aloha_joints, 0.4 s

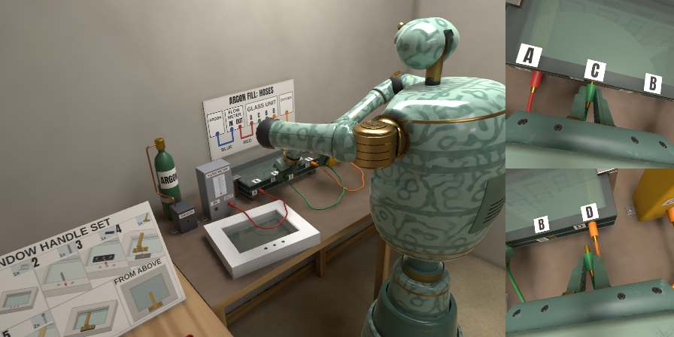R joints 97 22 -118 101 -146 73 -105, 526 -90 103, 49 0 -87, -1 -100 0, 14. L joints 93 18 -118 84 -140 63 -113, 585 92 76, 50 -1 -87, -1 -100 0, 14. Torso joints 402. Base. Camera -432 928 749, 75 -51 -43, -59 -80 -9
[1.620, 0.318, -2.052, 1.473, -2.444, 1.099, -1.970, 0.13, 1.695, 0.391, -2.052, 1.769, -2.554, 1.271, -1.833, 0.13, 0.402, 0.000, 0.000, 0.000]

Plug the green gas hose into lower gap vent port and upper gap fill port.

[1.609, 0.295, -2.041, 1.395, -2.401, 1.072, -2.023, 0.00, 1.692, 0.390, -2.051, 1.759, -2.549, 1.265, -1.839, 0.00, 0.402, 0.000, 0.000, 0.000]
